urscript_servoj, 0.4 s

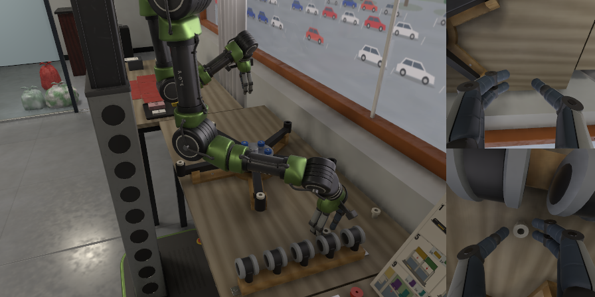R joints 41 -5 94 35 -68 117, 413 -428 34, 0 1 -100, -97 -25 0, 38, tips 0 -28 146, 12 27 147, -12 27 147. L joints 0 -3 123 -44 -103 -111, 448 300 222, 11 4 -99, 10 99 6, 36, tips 0 27 145, 12 -26 146, -12 -27 147. Torso joints 658. Base. Camera -85 -1026 740, 26 83 -50, 95 -32 -3
servoj([0.7107, -0.0843, 1.6340, 0.6145, -1.1816, 2.0473]) # right
rq_move(179) # right
set_thumb([0.000, -0.028, 0.146]) # right
set_index([0.012, 0.027, 0.147]) # right
set_middle([-0.012, 0.027, 0.147]) # right
servoj([-0.0023, -0.0515, 2.1428, -0.7624, -1.8029, -1.9326]) # left
rq_move(182) # left
set_thumb([0.000, 0.027, 0.145]) # left
set_index([0.012, -0.026, 0.146]) # left
set_middle([-0.012, -0.027, 0.147]) # left
set_torso([0.658])
set_base([0.000, 0.000, 0.0000])

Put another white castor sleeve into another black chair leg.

servoj([0.7103, -0.0854, 1.6340, 0.6115, -1.1753, 2.0541]) # right
rq_move(199) # right
set_thumb([0.000, -0.024, 0.146]) # right
set_index([0.012, 0.022, 0.147]) # right
set_middle([-0.012, 0.022, 0.147]) # right
